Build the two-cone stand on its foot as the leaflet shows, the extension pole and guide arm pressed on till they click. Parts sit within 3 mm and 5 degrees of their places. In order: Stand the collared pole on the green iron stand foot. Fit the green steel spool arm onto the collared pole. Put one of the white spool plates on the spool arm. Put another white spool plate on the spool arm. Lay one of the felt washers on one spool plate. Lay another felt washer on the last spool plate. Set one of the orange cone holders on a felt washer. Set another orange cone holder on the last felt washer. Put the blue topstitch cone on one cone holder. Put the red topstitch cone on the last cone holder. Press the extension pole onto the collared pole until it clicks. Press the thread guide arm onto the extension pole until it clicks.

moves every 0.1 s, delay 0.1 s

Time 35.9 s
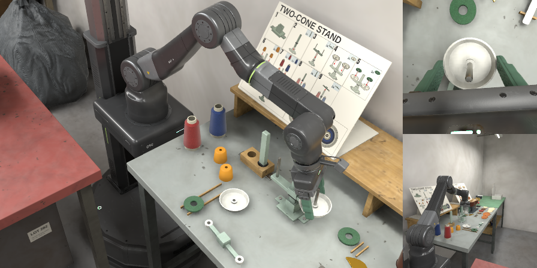C542 R574749461524596487454500411083e510659540

hold
R500499501500500500522
hold
hold
R499499500
hold
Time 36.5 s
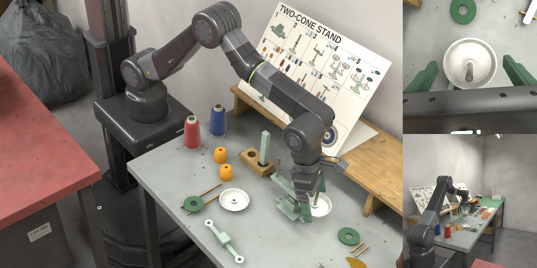C542 R575749461524596487454500411105e510659540

hold
R499493501
R499483501
R499469501
R499456500
R491453504500501499500
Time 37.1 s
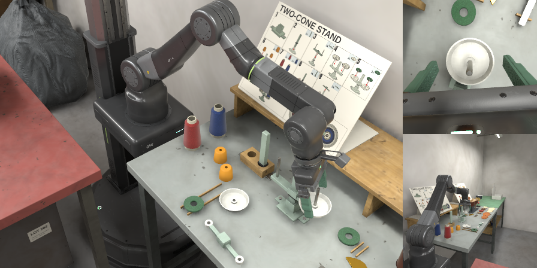C542 R574742461524596487454500411105e508657541

R477458510499501499500
R464468516499502498500
R456479520499503497500
R453489522498503497500
R452496522498503497500
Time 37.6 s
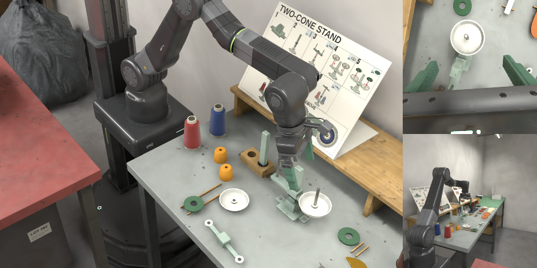C542 R561723467527595485451500413105e495643551

R451503521498504497500
R452509521498504497500
R454516521498504497500
R457523519498504497500
R461530516498504497500
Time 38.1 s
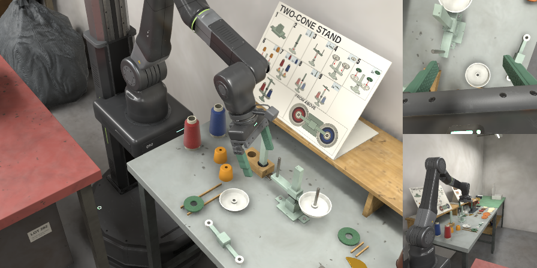C542 R535726479532592479445500416105e477631565

R467537514498504497500
R476544510498503498500
R485548506499503498500
R492545503499502498500
R496534501499501499500
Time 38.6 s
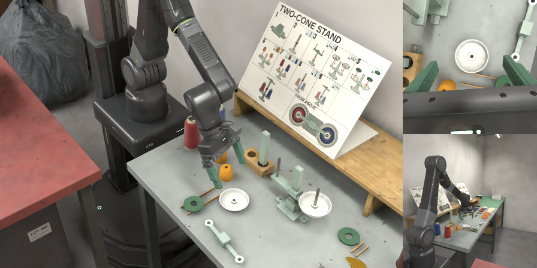C542 R520747485536590473440500420105e474631563

R499521500
hold
R500501501
hold
hold
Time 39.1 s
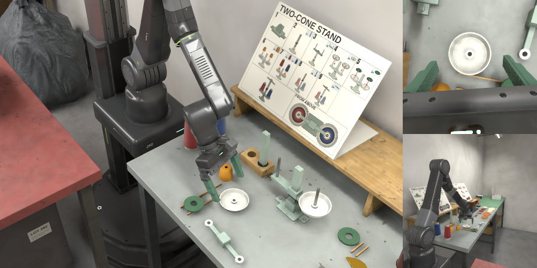C542 R519758485536589472439500421105e478634557

hold
R502506498500501500500
R505513496
R508518495
R508518495
R506515496
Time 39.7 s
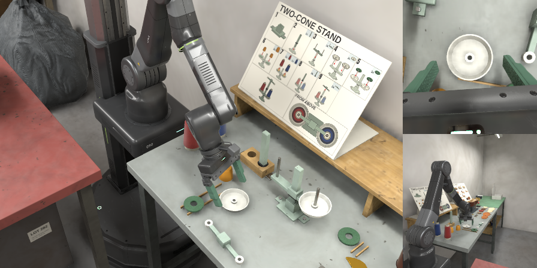C542 R521763483536589472438500421105e482636553

R504510497
hold
R500500501
hold
hold
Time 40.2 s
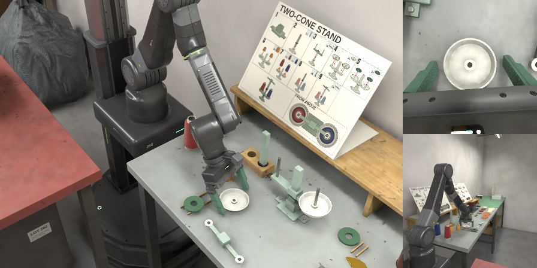C542 R523768482536589472438500421105e485639549

R500500500500500500460
R500500501500500500460
R499499501500500500460
hold
hold
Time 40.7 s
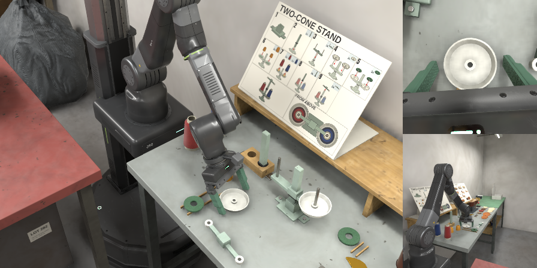C542 R523768482536589472438500421097e485639549

R500499501500500500460
R500498501500500500490
R500490501500500500490
R500480501500499500490
R501466501499498500500
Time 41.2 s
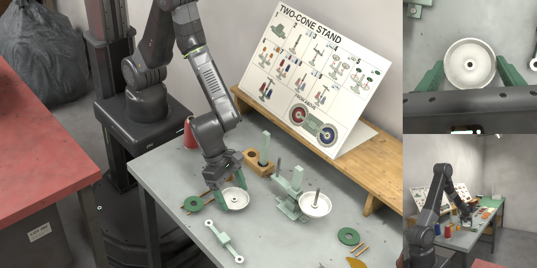C542 R524765482536589473439500421084e484639550

R503456502500497500500
R507450503500495500500
R511449503500494500500
R517451505500494500500
R523453506500494500500
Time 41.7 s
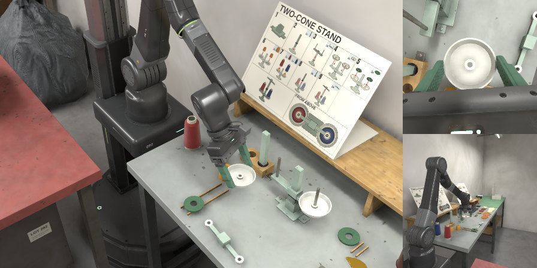C542 R528741483538589475445500416084e476631563

R531460508500494500500
R537468510500494500500
R542481511500495499500
R541493510500496499500
R530504507
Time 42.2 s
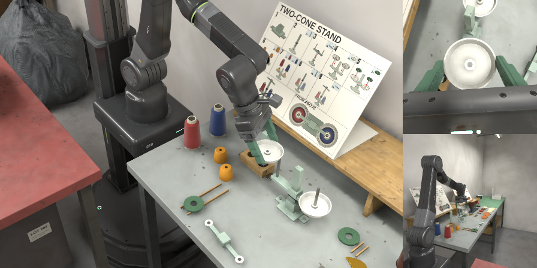C542 R544724487540589479453500412084e477630569

R517508504500499499500
R506505502
hold
hold
hold
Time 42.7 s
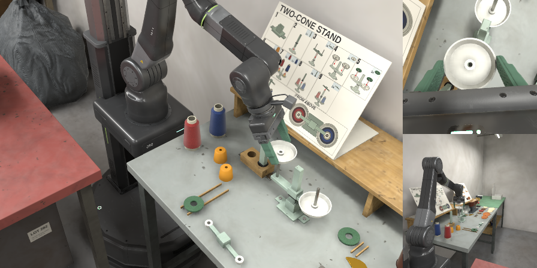C542 R553727489541589480455500411084e481631568

R499503501
R499507501500500501500
R499509501
R499509501
R499509501
R499512501
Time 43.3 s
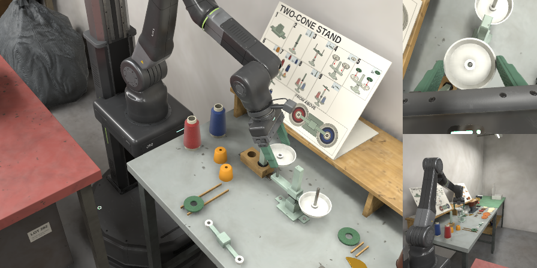C542 R553731489540589480455500411084e483632567

R499519501
R499526501
R499529500
R499527501
R499519501
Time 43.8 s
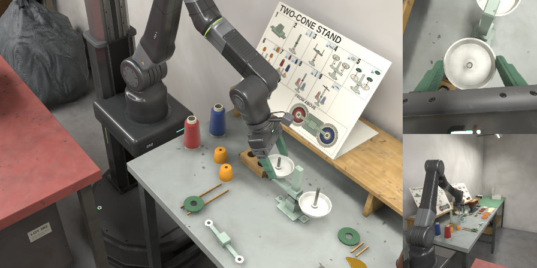C542 R553742489540589480455500411084e487635562

R499511501
R499505501
hold
hold
hold
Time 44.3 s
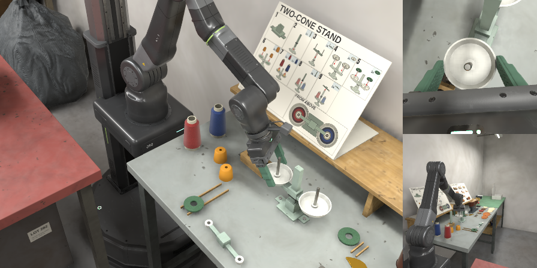C542 R553748489540589480455500411084e489636560

R499499500501500500516
hold
hold
hold
hold
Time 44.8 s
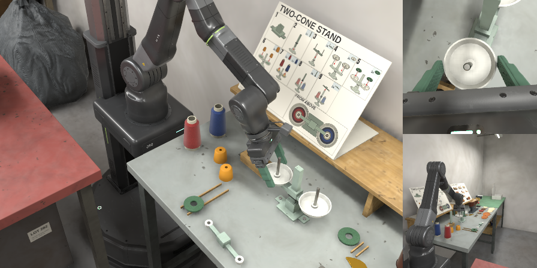C542 R553748489540590480455501411098e489636560

hold
R500494501
R500484501
R500473500499497500500
R501465499498493501500
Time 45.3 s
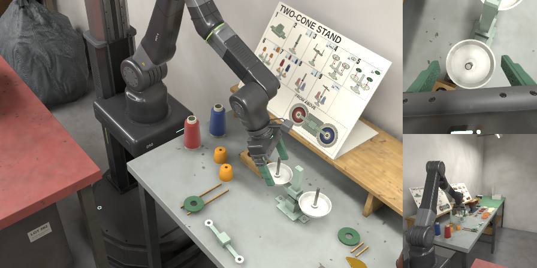C542 R553744489540590481456500410100e488636561

R503461498496487503500
R504460498494479504500
R506461497492473506500
R508461495490468507500
R511463493489465508500
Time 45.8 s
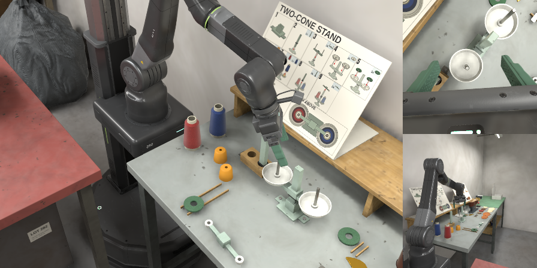C542 R556723487539591485491488401100e483632565

R514466491489462509500
R518470488489460509500
R522475485488458509500
R525483481487457509500
R528493479487456510500
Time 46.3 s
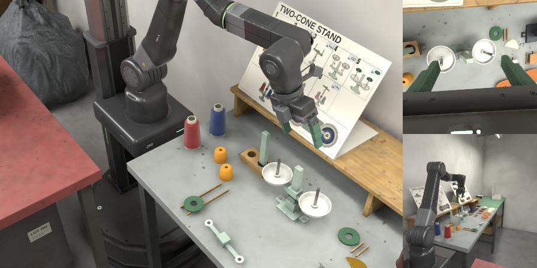C542 R566707480532595492562473427100e490637560

R528503478487456510500
R527512478487457509500
R525519480488458509500
R523524481488460509500
R520527482489463508500
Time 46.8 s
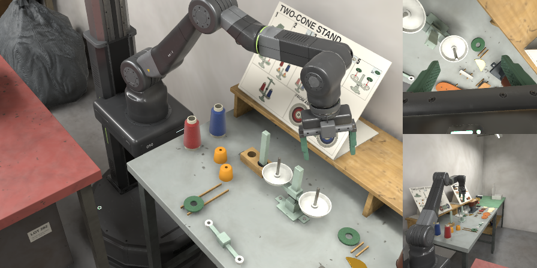C542 R579711470521597491597478494100e508652547

R517530483489465507500
R516532485490468506500
R515532486492472506500
R513534488494480505500
R512535489496489502500
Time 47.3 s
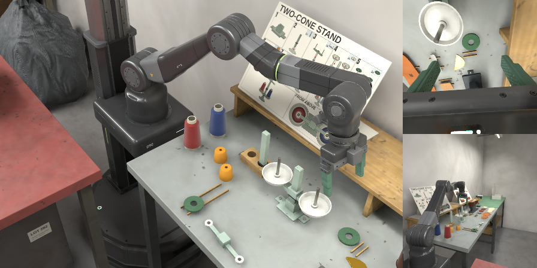C542 R589728460515598485583496556100e520668540

R511535490498495500500
R509536490
R507535491
R506532493
R505527495
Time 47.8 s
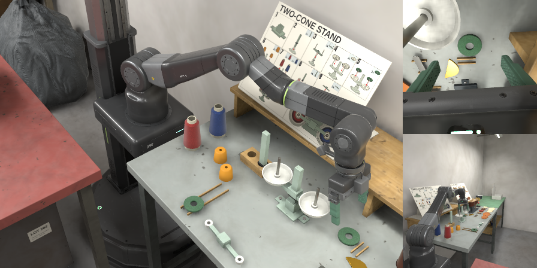C542 R595750454514598483576500565100e526681535

R503521496
R501513498
R499505499
hold
R499499501
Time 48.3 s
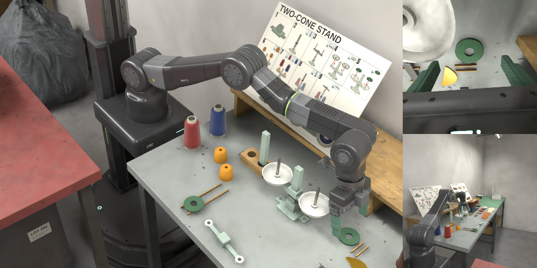C542 R597758453515597483577500564100e528687533

hold
hold
R500507499500500500480
R502515498
R502520497
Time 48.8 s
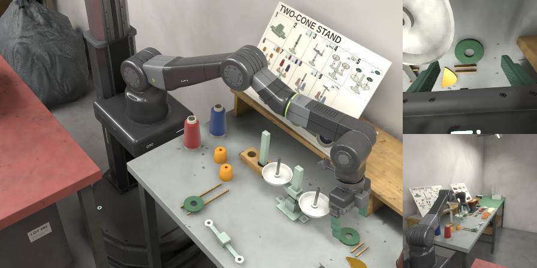C542 R597760452515597483577500564100e529688532

R502519497499500500500
R501516497
R501511498
R500504499
hold
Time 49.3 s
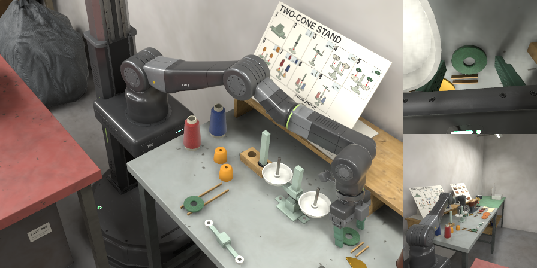C542 R599768451514597482577500564080e531695531

hold
R499499501
R499499501500500500469
hold
hold
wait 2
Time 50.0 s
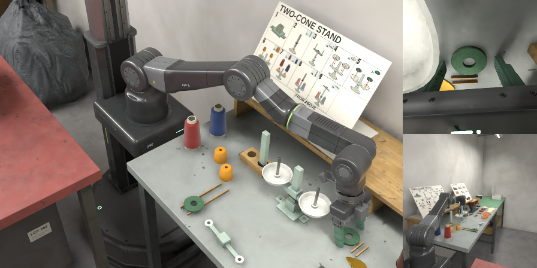C542 R599769451514597482577500564067e531695531

hold
hold
hold
hold
R499491500
R499481500
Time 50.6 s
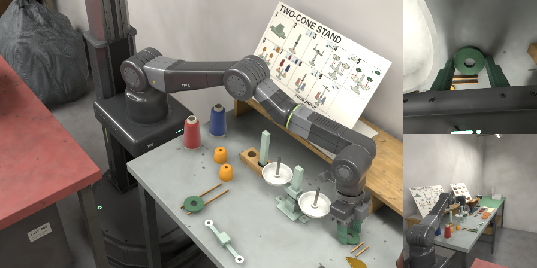C542 R599769451514597482577500564050e531695531

R498467501
R496457502
R493451503500499500500
R490451504
R487451506500499500500
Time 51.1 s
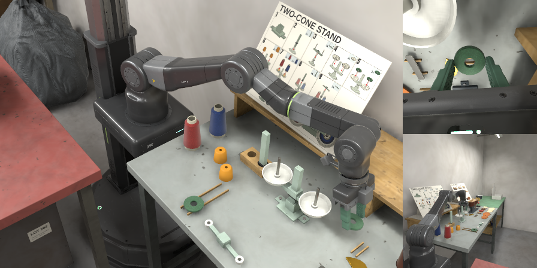C542 R597751451514597482576500565050e529688532

R482453508500498500500
R474458511
R468465513500499500500
R464477515
R464491515501499500500
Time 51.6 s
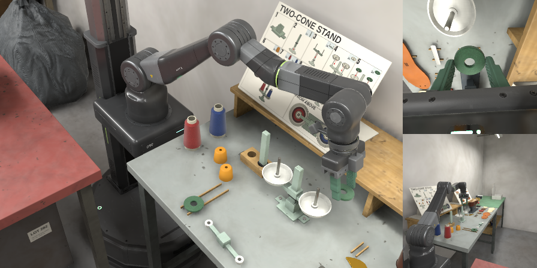C542 R586728456515597482575501567050e519668538

R472502511
R484507507
R494506503
R498501501
hold
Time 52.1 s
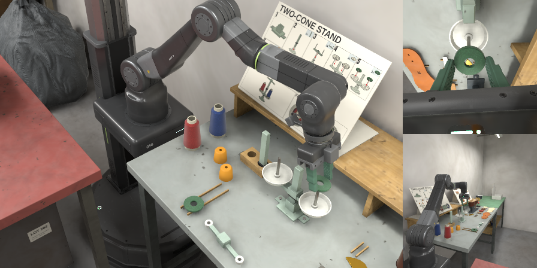C542 R575728461515597483574500567050e510656543

hold
R499506501499500500500
R499515501
R499522501499500500500
R499525500
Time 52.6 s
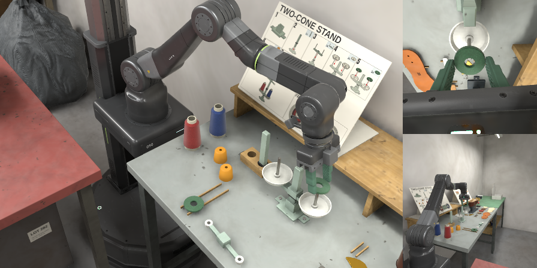C542 R574731461515597483574501567050e510656543

R499527501
R499527501
R499520501
R499512501
hold
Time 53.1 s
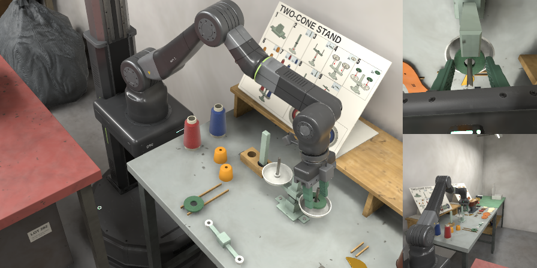C542 R574745461515597482574501567050e512659542

hold
hold
hold
R500500500
hold
hold
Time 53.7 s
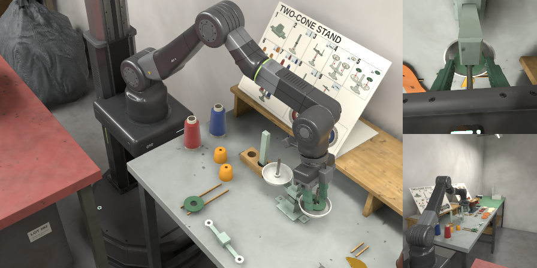C542 R575746461515597482574501567050e512660541

hold
R499498501500500500513
hold
R499499500
hold
hold
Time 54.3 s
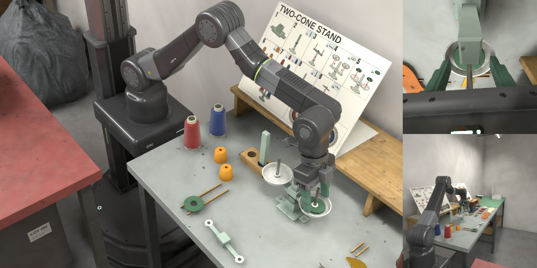C542 R574746461515597482574501567063e512660541

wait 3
R499488501
R497476501500502499500
R491463503503510497500
R484455506506520495500
R475455508508527493500
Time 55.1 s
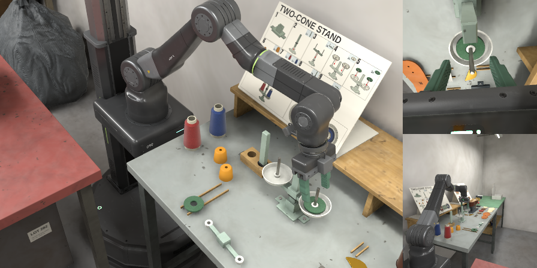C542 R573737461516597483578498562063e509656543

R468460510509530491500
R463467511509531491500
R460473511509531491500
R460480511509531491500
R460485511509532492500
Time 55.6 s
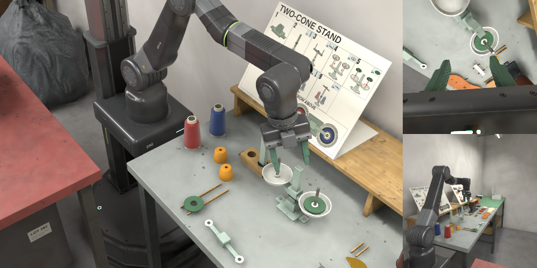C542 R556717467523596487597478511063e493642551

R460489512510532492500
R460492511510531491500
R460496511509531491500
R460499511509532492500
R461502510509532492500
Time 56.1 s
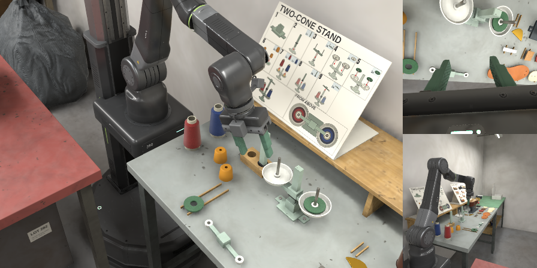C542 R532712473533594487576466445063e477632561

R461506510509531491500
R461510510509531491500
R462512509509532492500
R463516509510532492500
R464521509509531491500
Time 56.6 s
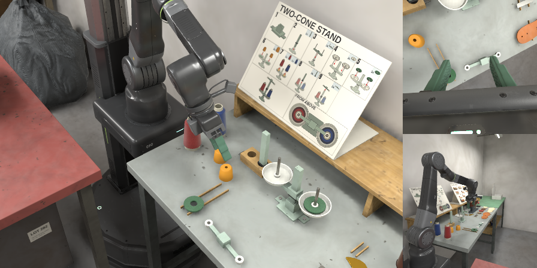C542 R512717478539590481525470408063e465627570

R466527507509531491500
R469533506509531492500
R473539505509531492500
R477544504509531492500
R484548502508529492500
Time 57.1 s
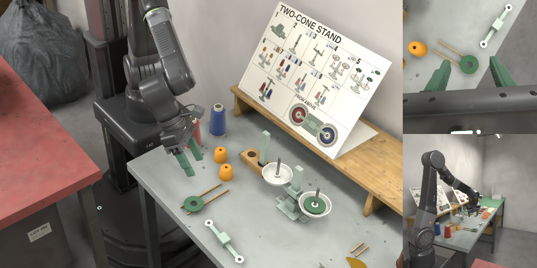C542 R495735481541587473464488407063e461627571

R490549501507526493500
R494540500505517496500
R498528500502508499500
R500515501
R500505501500500500500
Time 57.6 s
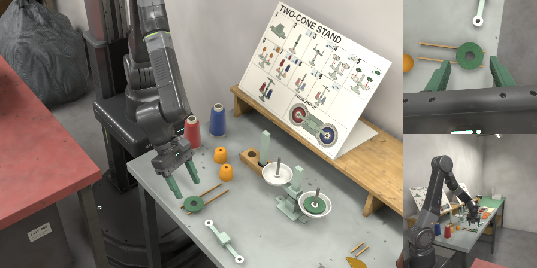C542 R491756481538587468435500424063e464631558

R500499501
hold
hold
hold
R501500501
hold
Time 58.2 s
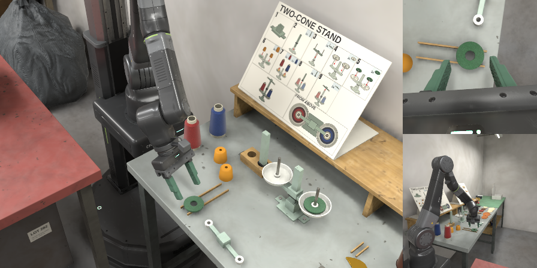C542 R491756481538587468436500424063e464631557

hold
hold
R500499500500500500517
hold
hold
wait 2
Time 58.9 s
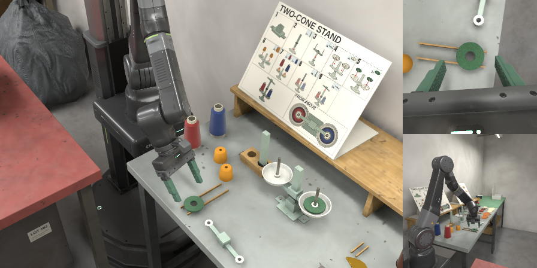C542 R491757481538587468436500424080e465631557

hold
R502503500
R505510497
R507515494
R508518493
R508516495
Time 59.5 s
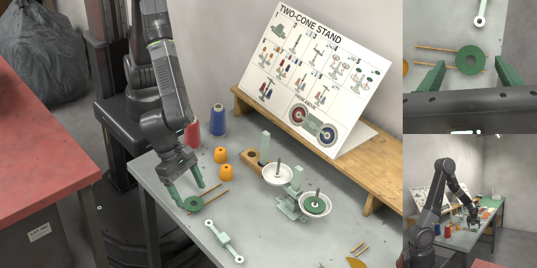C542 R494761479538587468436500423080e466633553

R506512496
R503507498
hold
hold
hold
R500499501500500500469
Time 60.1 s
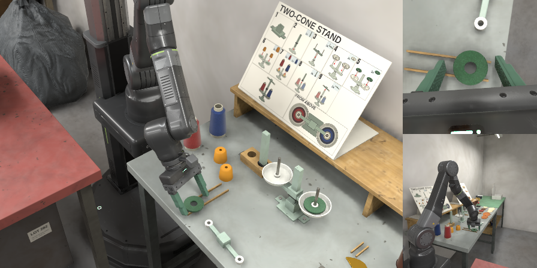C542 R496766477538587468436500424080e469636547

hold
hold
hold
hold
hold
hold
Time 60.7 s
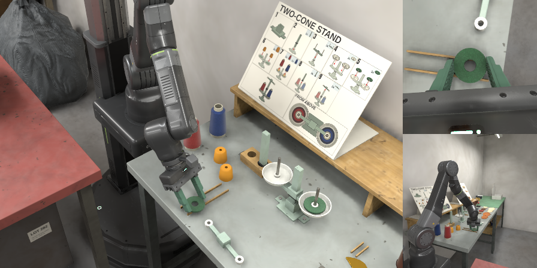C542 R496766477538587468436500424051e469636547

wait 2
R500490501
R502477501
R508463503500498500500
R515454505500496500500
R525453506499495500500
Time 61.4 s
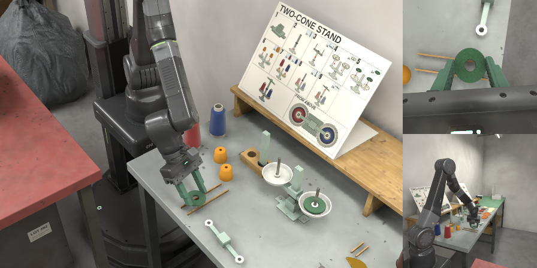C542 R497757477539587469436500423049e468633554

R533456507500495500500
R540462508500494500500
R545467509500494500500
R549473510500494500500
R550477511500494499500
